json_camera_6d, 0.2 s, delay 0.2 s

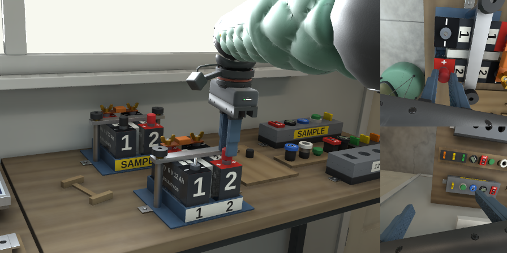R 520 -288 1276, -6 96 29, -63 19 -76, 110. L 72 39 826, -6 96 28, -35 -29 89, 20. Base. Camera 400, 6 -96 -29
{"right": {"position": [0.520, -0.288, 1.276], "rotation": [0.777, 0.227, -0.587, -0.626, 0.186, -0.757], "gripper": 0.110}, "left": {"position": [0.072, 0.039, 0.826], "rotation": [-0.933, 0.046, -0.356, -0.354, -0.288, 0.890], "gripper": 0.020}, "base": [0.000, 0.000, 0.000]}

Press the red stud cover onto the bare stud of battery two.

{"right": {"position": [0.519, -0.288, 1.276], "rotation": [0.777, 0.226, -0.587, -0.626, 0.185, -0.757], "gripper": 0.110}, "left": {"position": [0.072, 0.040, 0.826], "rotation": [-0.932, 0.047, -0.360, -0.358, -0.290, 0.888], "gripper": 0.030}, "base": [0.000, 0.000, 0.000]}
